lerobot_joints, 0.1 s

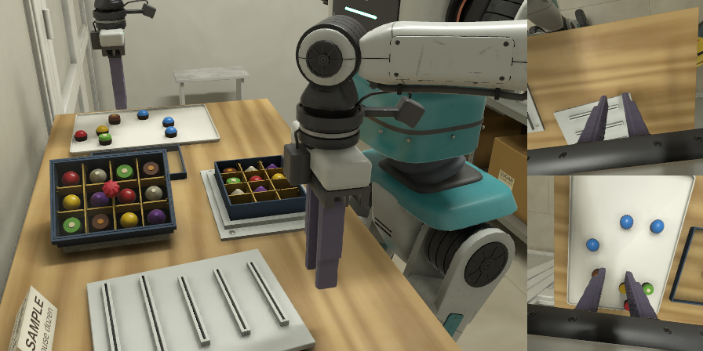R joints 105 60 -112 81 99 -83 27, 503 -424 71, -1 1 -100, 15 99 0, 37. L joints 113 73 -113 118 -85 86 -145, 385 339 87, 0 0 -100, 16 99 0, 28. Torso joints 364. Base. Camera 647 807 475, -33 -83 -45, -93 37 0
{"right_j1.pos": 105.4, "right_j2.pos": 60.1, "right_j3.pos": -112.5, "right_j4.pos": 80.6, "right_j5.pos": 99.5, "right_j6.pos": -82.7, "right_j7.pos": 27.2, "right_grip.pos": 29, "left_j1.pos": 112.8, "left_j2.pos": 72.6, "left_j3.pos": -112.8, "left_j4.pos": 117.9, "left_j5.pos": -84.7, "left_j6.pos": 86.0, "left_j7.pos": -145.1, "left_grip.pos": 22, "t1.pos": 364.1, "forward.pos": 0.0, "left.pos": 0.0, "turn_left.pos": 0.0}

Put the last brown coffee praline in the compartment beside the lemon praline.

{"right_j1.pos": 103.3, "right_j2.pos": 58.8, "right_j3.pos": -114.0, "right_j4.pos": 73.0, "right_j5.pos": 100.2, "right_j6.pos": -80.3, "right_j7.pos": 20.6, "right_grip.pos": 29, "left_j1.pos": 112.7, "left_j2.pos": 72.6, "left_j3.pos": -112.9, "left_j4.pos": 117.9, "left_j5.pos": -84.9, "left_j6.pos": 85.9, "left_j7.pos": -145.1, "left_grip.pos": 22, "t1.pos": 365.3, "forward.pos": -0.2, "left.pos": 0.0, "turn_left.pos": 0.0}
